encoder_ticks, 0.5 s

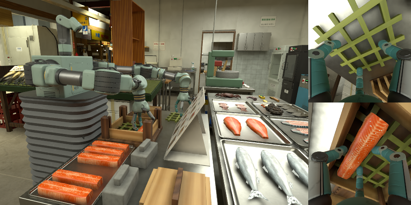R joints 89 12 -99 102 -129 97 62, 463 12 55, 11 0 -99, -99 0 -11, 65, tips 0 -41 147, 34 20 146, -35 21 146. L joints 88 32 -105 37 -107 95 -120, 645 397 43, 0 0 -100, -9 -100 0, 97, tips 0 57 147, 49 -28 147, -49 -28 147. Torso joints 323. Base. Camera 743 -902 427, -23 94 -24, 97 24 1
3059,2187,923,3212,577,3157,2751,65,0,-41,147,34,20,146,-35,21,146,3049,2411,858,2464,831,3129,682,97,0,57,147,49,-28,147,-49,-28,147,323,0,0,2048

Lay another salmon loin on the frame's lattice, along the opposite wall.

3133,2202,952,3233,642,3194,2682,65,0,-42,147,36,20,146,-35,21,146,3050,2411,858,2465,831,3129,683,97,0,56,147,49,-28,147,-48,-28,147,323,0,0,2048
